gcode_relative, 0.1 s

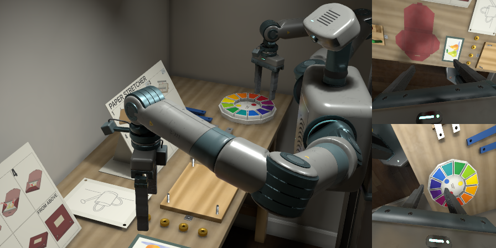R 198 -574 119, 0 0 -100, 70 -71 0, 68. L 514 423 279, 0 0 -100, 0 -100 0, 128. Base. Camera 347 1451 1052, 7 -88 -47, -100 -9 2

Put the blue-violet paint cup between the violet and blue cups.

T1 G91 G1 X-3.0 Y7.3 Z10.9
